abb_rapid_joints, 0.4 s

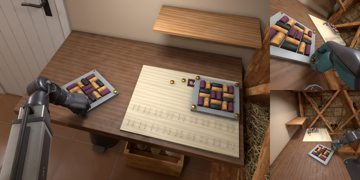R joints -7 91 35 -36 -84 80, 610 -31 891, 0 0 -100, 33 -94 0, 9, tips 14 35 121, 24 61 122, 6 58 122, -8 29 64, -17 31 56. Torso joints 584. Base. Camera 2 -270 1725, 66 1 -75, 1 -100 0
MoveAbsJ [-7.5,90.8,34.8,-36.1,-83.6,80.1], vmax, fine, tool0;
g_MoveTo 9.4;
Set_thumb [13.8,35.3,121.3];
Set_index [23.7,61.4,122.3];
Set_middle [6.3,57.9,122.0];
Set_ring [-8.3,28.6,63.8];
Set_little [-17.5,31.4,56.4];
Set_torso [584.1];
Set_base [0.0,0.0,0.0];

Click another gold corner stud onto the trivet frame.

MoveAbsJ [-7.5,90.9,35.6,-36.0,-83.6,80.1], vmax, fine, tool0;
g_MoveTo 14.2;
Set_thumb [14.3,32.3,121.6];
Set_index [23.8,64.4,122.5];
Set_middle [5.7,60.7,121.8];
Set_ring [-8.6,28.5,65.2];
Set_little [-17.3,31.3,57.1];
Set_base [0.2,-0.1,0.0];
